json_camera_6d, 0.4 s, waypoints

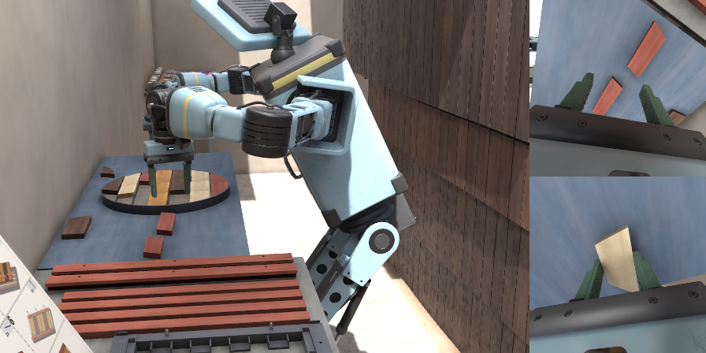R -379 -100 2390, 2 96 26, -100 0 5, 45. L -226 32 1573, 2 96 27, -94 11 -33, 70. Base. Camera 583, -2 -96 -27
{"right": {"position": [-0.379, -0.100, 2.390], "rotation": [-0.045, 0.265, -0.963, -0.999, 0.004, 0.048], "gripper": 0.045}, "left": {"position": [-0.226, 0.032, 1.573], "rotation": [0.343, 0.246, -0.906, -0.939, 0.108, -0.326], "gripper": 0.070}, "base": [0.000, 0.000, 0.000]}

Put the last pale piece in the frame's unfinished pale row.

{"right": {"position": [-0.383, -0.102, 2.320], "rotation": [-0.410, 0.248, -0.878, -0.912, -0.093, 0.399], "gripper": 0.036}, "left": {"position": [-0.226, 0.032, 1.573], "rotation": [0.343, 0.246, -0.906, -0.939, 0.108, -0.326], "gripper": 0.070}, "base": [0.000, 0.000, 0.000]}
